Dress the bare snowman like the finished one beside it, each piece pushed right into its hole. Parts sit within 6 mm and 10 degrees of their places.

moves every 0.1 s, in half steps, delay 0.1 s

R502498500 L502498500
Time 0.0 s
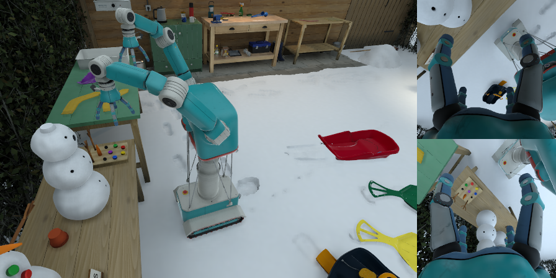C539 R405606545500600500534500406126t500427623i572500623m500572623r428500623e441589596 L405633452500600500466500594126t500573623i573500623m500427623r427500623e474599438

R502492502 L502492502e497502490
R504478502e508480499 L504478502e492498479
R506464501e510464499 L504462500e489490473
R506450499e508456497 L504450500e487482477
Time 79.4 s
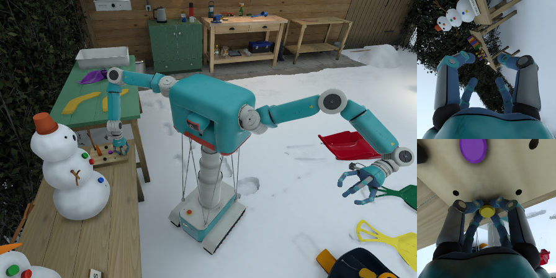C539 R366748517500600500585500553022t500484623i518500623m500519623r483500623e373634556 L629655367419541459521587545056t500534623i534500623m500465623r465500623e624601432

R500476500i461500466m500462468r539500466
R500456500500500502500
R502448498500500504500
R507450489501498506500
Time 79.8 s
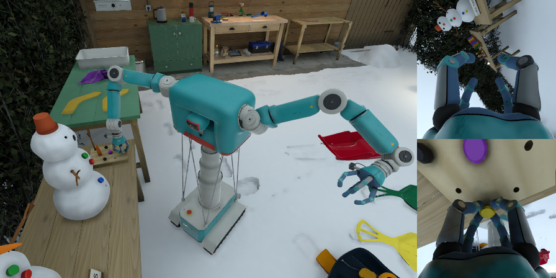C539 R366744517500600500585500552020t500485622i517500622m500518622r484500622e374632559 L629655367419541459521587545056t500534623i534500623m500465623r465500623e624601432

R523454467502498514500
R538458443505496524500
R548462424507494529500
R551464412508494533500e480504406
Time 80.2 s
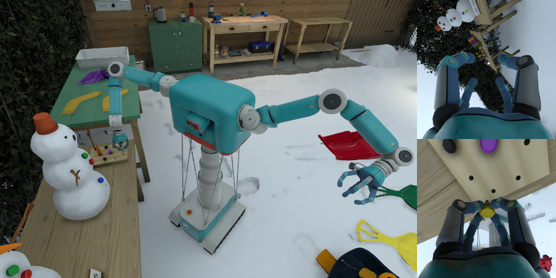C539 R371733509487599503583510555020t500485622i517500622m500518622r484500622e373628555 L629655367419541459521587545056t500534623i534500623m500465623r465500623e624601432

R550468410506492536500
R547474412504490536500
R543480417504490536500
R540482421504490534500
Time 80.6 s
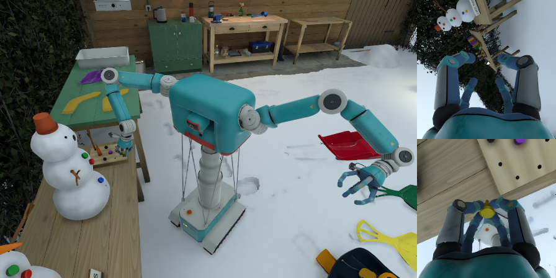C539 R381727489461592504574529561020t500485622i517500622m500518622r484500622e372632529 L629655367419541459521587545056t500534623i534500623m500465623r465500623e624601432

R534484424502488534500
R530488428502486536500
R527492433502486534500
R525492435502486534500
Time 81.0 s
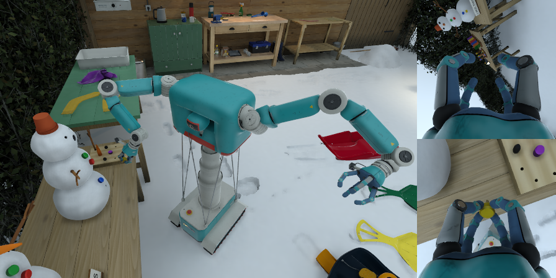C539 R388724473438578501558545568020t500485622i517500622m500518622r484500622e378638505 L629655367419541459521587545056t500534623i534500623m500465623r465500623e624601432

R521494437500484534500
R517496440500484534500
R514498440498484534500
R512498440498484532500
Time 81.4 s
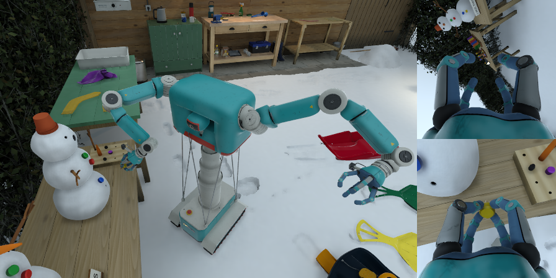C539 R391723459420560493537557574020t500485622i517500622m500518622r484500622e389644489 L629655367419541459521587545056t500534623i534500623m500465623r465500623e624601432

R510500441498484532500
R503502439496482533500
R497508438493482531500
R491510441493484529500
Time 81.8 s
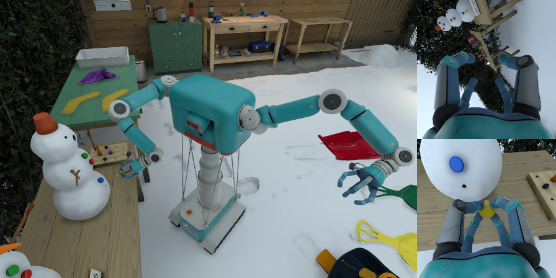C539 R392723445410539481512565575020t500485622i517500622m500518622r484500622e399650479 L629655367419541459521587545056t500534623i534500623m500465623r465500623e624601432

R485510453492486523500
R481508470494490515500
R486504485497496508500
R496500496500498502500
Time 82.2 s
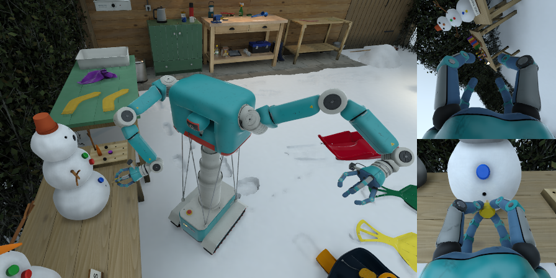C539 R389725436407523472496569572020t500485622i517500622m500518622r484500622e404654476 L629655367419541459521587545056t500534623i534500623m500465623r465500623e624601432

hold
hold
R489496495
R479496488
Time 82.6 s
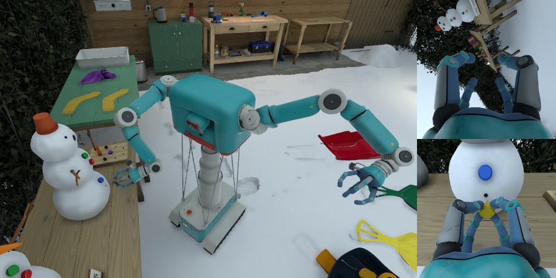C539 R389725436407523471495569572020t500485622i517500622m500518622r484500622e404654476 L629655367419541459521587545056t500534623i534500623m500465623r465500623e624601432

R477498489
R481502492
R483502496
R486502498
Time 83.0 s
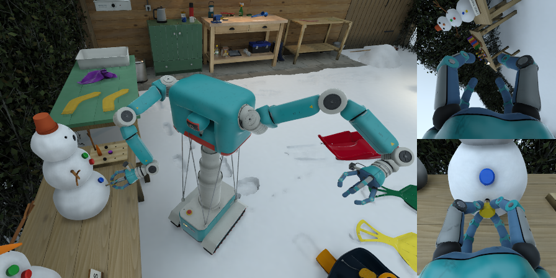C539 R384725433407523471495569572020t500485622i517500622m500518622r484500622e403654477 L629655367419541459521587545056t500534623i534500623m500465623r465500623e624601432

hold
R494498499
hold
hold
R479500494
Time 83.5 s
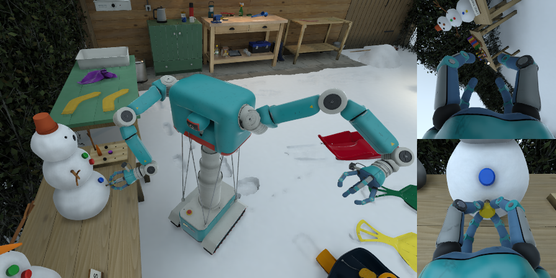C539 R383726433407524471495569572020t500485622i517500622m500518622r484500622e402654477 L629655367419541459521587545056t500534623i534500623m500465623r465500623e624601432

R465504490
R460506488
R462506488
R475502493
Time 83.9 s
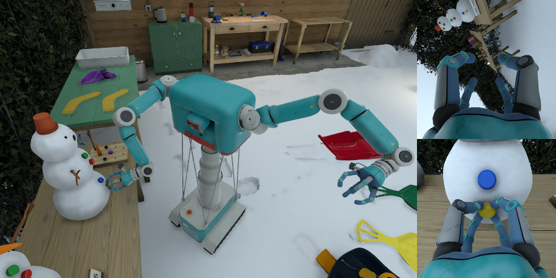C539 R378727432407524471495569572020t500485622i517500622m500518622r484500622e401654478 L629655367419541459521587545056t500534623i534500623m500465623r465500623e624601432

hold
hold
hold
R490498499t500522486i468500478m500469479r532500477
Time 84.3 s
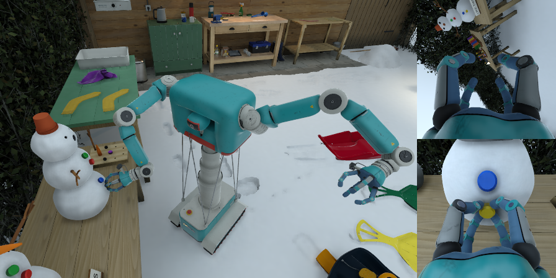C539 R378727431407524471495569572020t500485621i517500621m500518622r483500622e401655478 L630655367419541459521587545056t500534623i534500623m500465623r465500623e624601432

R498496500t500508496i488500494m500488494r513500494
Rt500499500i501500500m500501500r499500500e504496496
R498496500t500498500i501500500m500502500r498500500
Rt500497500i502500500m500502500r498500500
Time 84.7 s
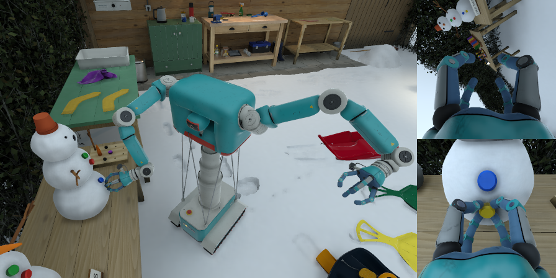C539 R378727431407524471495569572024t500483622i519500622m500520622r482500623e402654477 L629655367419541459521587545056t500534623i534500623m500465623r465500623e624601432

R500496502t500497500i503500500m500503500r497500500
R517494506t500493500i507500501m500506500r493500500
R531490511498502498500t500493501i507500501m500506501r492500500
R532488519495508494500m500503501r495500500
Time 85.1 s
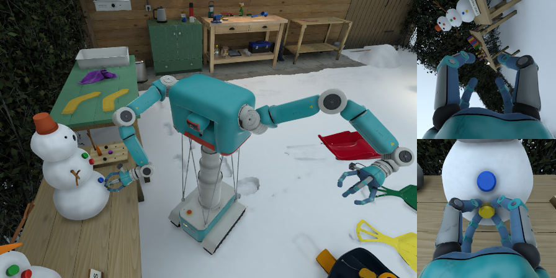C539 R379726432407523471495569572031t500479622i522500622m500523622r478500623e402654477 L629655367419541459521587545056t500534623i534500623m500465623r465500623e624601432

R521488526493512491500
R511490541488518485500
R504488554486522481500
R499488563485524477500t500499500
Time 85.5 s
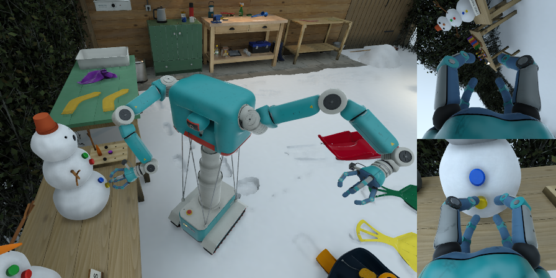C539 R384725438407529478506573568039t500474623i526500623m500527623r473500623e400652479 L629655367419541459521587545056t500534623i534500623m500465623r465500623e624601432

R495490563485526477500
R491492563485526477500
R487492562483526478500
R485492562483526478500
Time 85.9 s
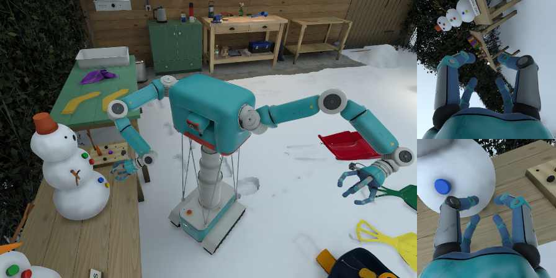C539 R382723453411544492533577555040t500473623i527500623m500527623r473500623e388649490 L629655367419541459521587545056t500534623i534500623m500465623r465500623e624601432

R485492564485526477500
R483494564485526477500
R481494564485526477500e463476564
R479494565485526477500
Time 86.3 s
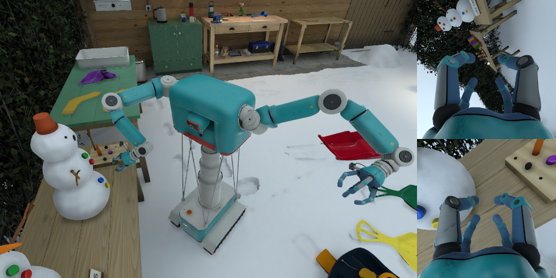C539 R380723465418557502553575539040t500473623i527500623m500527623r473500623e381646500 L629655367419541459521587545056t500534623i534500623m500465623r465500623e624601432

R479494565485526477500
R477496569485524477500
R473494569485524477500
R472494572487526477500
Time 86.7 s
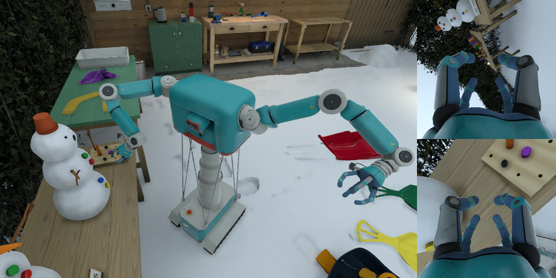C539 R375722482431572509573567517040t500473623i527500623m500527623r473500623e372639522 L629655367419541459521587545056t500534623i534500623m500465623r465500623e624601432

R472496574487526477500
R468498576485526477500
R466498576485526475500
R462500579485526475500
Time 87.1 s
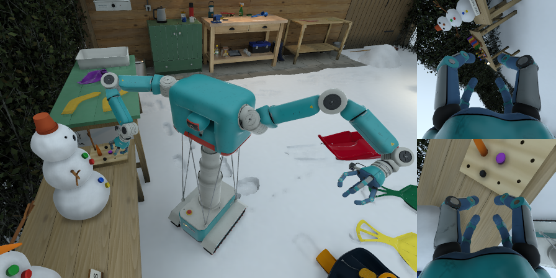C539 R369722496445583513583556498040t500473623i527500623m500526623r473500623e371635539 L629655367419541459521587545056t500534623i534500623m500465623r465500623e624601432

R459500581485524477500
R455504583487524477500
R453506584487526477500
R447508582488526479500
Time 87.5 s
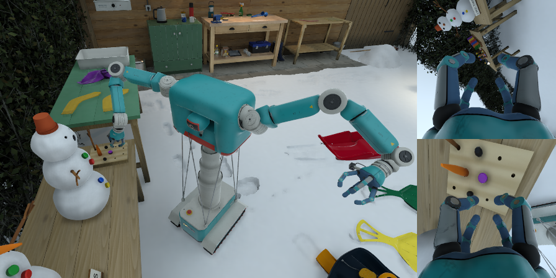C539 R360724516466593512589536474040t500473623i527500623m500526623r473500623e377627566 L629655367419541459521587545056t500534623i534500623m500465623r465500623e624601432

R442512579488526479500
R437518571487528477500
R432524562488528479500
R434530541488528481500
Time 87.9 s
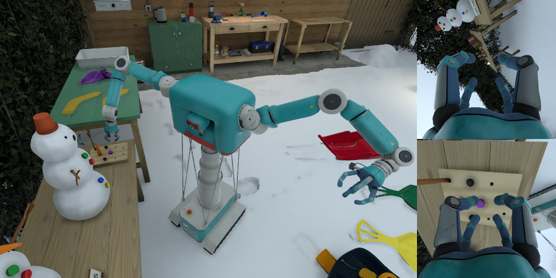C539 R349727530481598509587520455040t500473623i527500623m500526623r473500623e381625573 L629655367419541459521587545056t500534623i534500623m500465623r465500623e624601432

R440536519490526483500e478526464
R449542492490524485500e470536447
R457548475491522489500
R475550479495518491500
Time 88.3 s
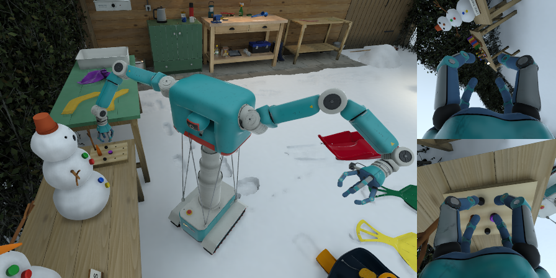C539 R335736534497600502577504436040t500473623i527500623m500526623r473500623e375633564 L629655367419541459521587545056t500534623i534500623m500465623r465500623e624601432

R491548487497510494500
R497542494
R500534498
R502518500
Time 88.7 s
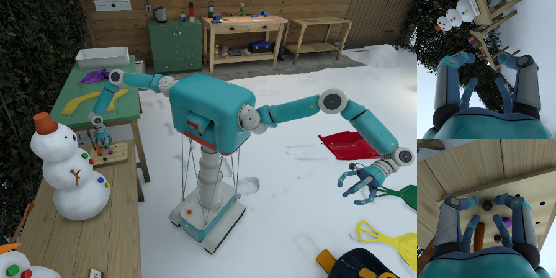C539 R333746531500600500573500432040t500473623i527500623m500526623r473500623e373641559 L629655367419541459521587545056t500534623i534500623m500465623r465500623e624601432

R502506502
R500498502
hold
Rt500503500i497500500m500496500r503500500
Rt500511500i489500500m500488500r511500500
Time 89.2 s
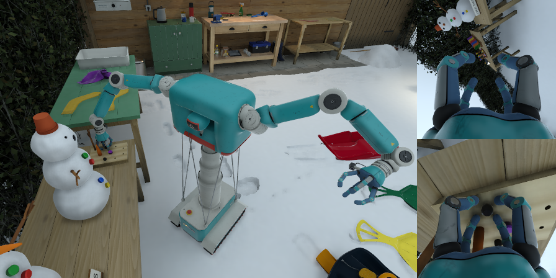C539 R333748531500600500573500432040t500473623i527500623m500526623r473500623e373642559 L629655367419541459521587545056t500534623i534500623m500465623r465500623e624601432

Rt500511500i489500500m500488500
Rt500512500i488500500m500488500r512500500
Rt500503499i495500498m500494498r505500498
Rt500512493i481500489m500480488r518500489
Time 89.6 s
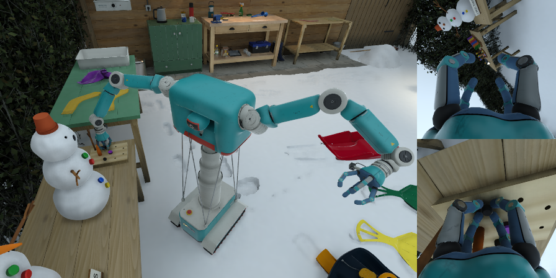C539 R333748531500600500573500432019t500484623i517500623m500516624r483500623e373641559 L629655367419541459521587545056t500534623i534500623m500465623r465500623e624601432

Rt500523483i468500474m500466472r531500475
Rt500528478i463500466m500462464r537500467
R500494500i464500468m500463466r536500469
R500476500i465500470
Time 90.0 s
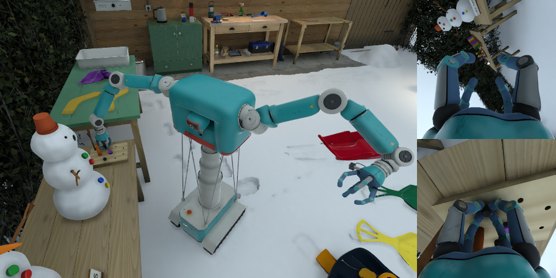C539 R333748531500600500573500432014t500486622i513500621m500514622r486500621e373641559 L629655367419541459521587545056t500534623i534500623m500465623r465500623e624601432

R500454500
R502436498
R506426497500500502500
R517414492
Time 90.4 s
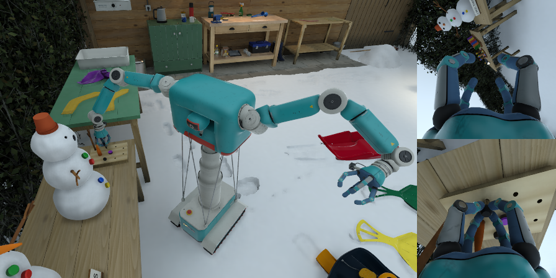C539 R333738531500600500573500431014t500486621i513500621m500514622r486500621e375633564 L629655367419541459521587545056t500534623i534500623m500465623r465500623e624601432

R533404486500500502500
R546402477502498504500
R555406468502498504500
R558414459502498504500
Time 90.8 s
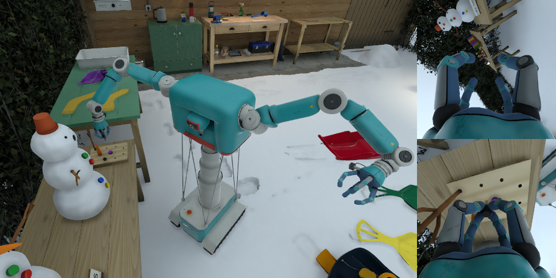C539 R339721528497600501573502432014t500486621i513500621m500514622r486500621e380625571 L629655367419541459521587545056t500534623i534500623m500465623r465500623e624601432

R561420455503500506500
R563424449503500506500
R560426443503498506500
R557428437503498508500
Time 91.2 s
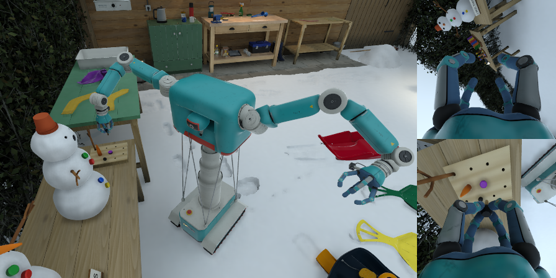C539 R354702517492600503573508433014t500486621i513500621m500514622r486500621e384619576 L629655367419541459521587545056t500534623i534500623m500465623r465500623e624601432

R555430434503500512500
R553430430503500512500e483484456
R550432426504498514500e479480440
R546432421504498516500e478478426
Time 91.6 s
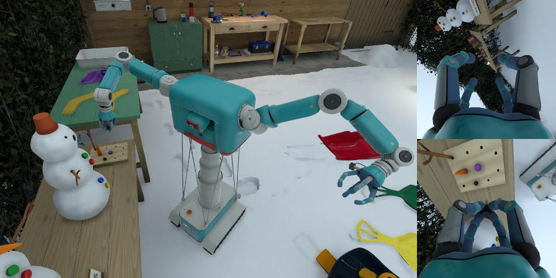C539 R365687502484599505573515433014t500486621i513500621m500514622r486500621e380616567 L629655367419541459521587545056t500534623i534500623m500465623r465500623e624601432

R541436419504500516500
R537436417502500518500
R535436416502500520500
R531436414502500522500
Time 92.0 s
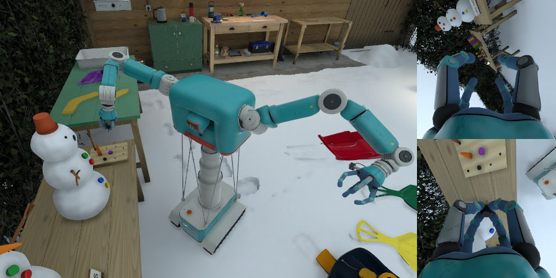C539 R373674487472596507571525434014t500486621i513500621m500514622r486500621e377612553 L629655367419541459521587545056t500534623i534500623m500465623r465500623e624601432

R529438412503498524500
R524440409503498526500
R520440409503500528500i466500471e526468390
R514440408503500528500e536466393
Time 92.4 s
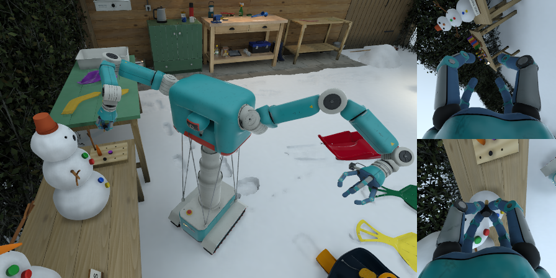C539 R379660465453588509565541436014t500486621i513500621m500514622r486500621e380604524 L629655367419541459521587545056t500534623i534500623m500465623r465500623e624601432

R512442408503500528500e549462400
R508444407503500530500e566450404
R504444407504500532500e576452409
R500442405504500532500e575472411
